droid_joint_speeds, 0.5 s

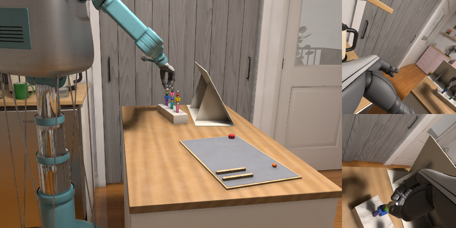R joints 10 47 -25 95 16 -61 56, 446 -405 156, 0 0 -100, 90 -44 0, 9, tips 15 34 124, 24 58 125, 7 57 125. L joints -19 29 20 111 96 -67 12, 326 252 299, -8 -92 -37, -99 4 12, 96, tips 15 12 123, 21 -106 124, 4 -106 125. Torso joints 586. Base. Camera -1132 -957 463, 91 31 -27, 32 -95 2

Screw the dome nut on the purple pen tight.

[0.23, -0.52, 0.10, -0.21, -0.61, -0.94, 0.92, 1.00, 0.003, 0.026, -0.009, -0.001, -0.016, -0.005, -0.001, -0.012, -0.005, 0.00, 0.00, 0.00, 0.01, 0.00, 0.00, 0.01, 0.00, 0.000, 0.000, 0.000, 0.000, 0.000, 0.000, 0.000, 0.000, 0.000, -0.002, 0.000, 0.000, 0.000]
